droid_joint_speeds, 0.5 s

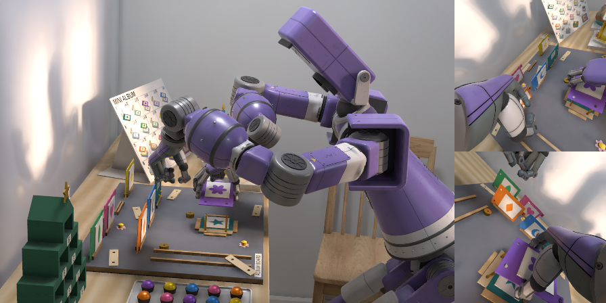R joints 132 5 -96 113 60 -101 102, 451 72 109, 5 -17 -98, 100 1 5, 85, tips 15 -2 124, 24 98 125, 6 97 125, -10 44 55. L joints 119 54 -66 87 100 -87 5, 544 226 185, -34 -9 -94, -79 56 23, 6, tips 17 -32 106, 18 -63 108, 7 -43 74, -10 -41 66. Torso joints 328. Base. Camera 365 1854 763, 4 -96 -28, -100 -5 6

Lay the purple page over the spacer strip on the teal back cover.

[-0.04, -0.01, -0.04, 0.00, -0.05, 0.01, 0.03, 0.27, 0.003, -0.001, 0.000, 0.000, 0.000, 0.000, 0.000, 0.000, 0.000, 0.000, 0.000, 0.000, -0.21, 0.32, 0.19, 0.36, 0.04, 0.33, -0.81, 0.93, 0.000, 0.000, 0.000, 0.000, 0.000, 0.000, 0.000, 0.000, 0.000, 0.000, 0.000, 0.000, 0.000, 0.000, 0.000, 0.000]
